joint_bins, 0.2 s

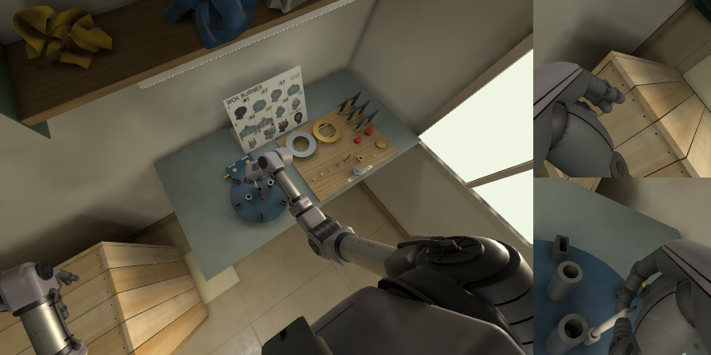R joints 13 -4 79 30 -75 -63, 497 -143 105, -1 2 -100, 49 87 1, 0, tips 15 37 108, 22 54 109, 5 45 63, -12 43 55, -28 40 51. L joints 12 37 99 23 -105 0, 410 524 292, -54 21 -81, -84 -13 52, 96, tips 15 12 123, 26 -105 124, 5 -106 125, -16 -106 122, -40 -102 103. Torso joints 786. Base. Camera 208 -29 943, 31 -19 -93, -53 -85 0

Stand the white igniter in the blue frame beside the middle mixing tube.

129 128 126 128 129 128 0 128 128 128 128 128 128 128 128 128 128 128 128 128 128 128 128 128 128 128 128 128 255 128 128 128 128 128 128 128 128 128 128 128 128 128 128 128 128 128 128 128
